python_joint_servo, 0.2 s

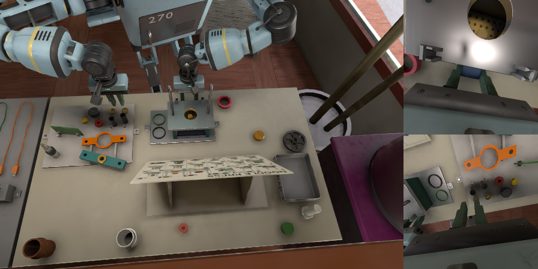R joints 142 72 -122 140 -88 80 -95, 330 -300 143, 0 0 -100, -34 -94 0, 17. L joints 114 4 -113 114 64 -71 97, 362 -45 29, 24 -8 -97, -34 -94 -1, 39. Torso joints 431. Base. Camera 871 -254 866, -39 21 -90, 41 91 4
right.servo_j([2.483, 1.264, -2.133, 2.439, -1.543, 1.403, -1.666])
right.gripper.move(0.017)
left.servo_j([1.985, 0.071, -1.968, 1.992, 1.122, -1.239, 1.699])
left.gripper.move(0.039)
torso.move(0.431)
base.move(0.000, 0.000, 0.000)

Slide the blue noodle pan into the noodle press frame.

right.servo_j([2.482, 1.264, -2.133, 2.439, -1.543, 1.403, -1.666])
left.servo_j([1.984, 0.071, -1.967, 1.991, 1.119, -1.239, 1.700])
left.gripper.move(0.000)
